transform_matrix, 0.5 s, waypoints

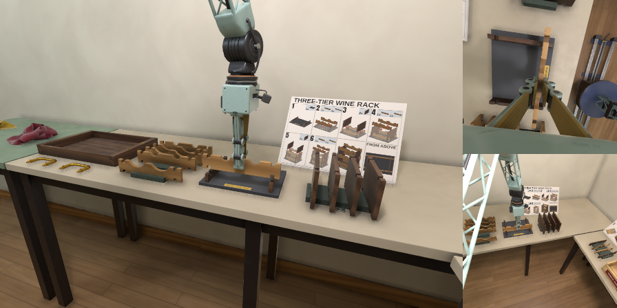R 781 -310 95, 0 0 -100, -100 -2 0, 11. Base. Camera 80 -531 377, 89 32 -33, 34 -94 1
matrix: 0.015 -1.000 0.001 0.781 -1.000 -0.015 -0.002 -0.310 0.002 -0.001 -1.000 0.095; gripper: 0.011
base: 0.000 0.000 0.000

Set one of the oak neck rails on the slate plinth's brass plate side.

matrix: 0.023 -1.000 -0.001 0.782 -1.000 -0.023 -0.002 -0.309 0.002 0.001 -1.000 0.075; gripper: 0.000
base: 0.000 0.001 0.000
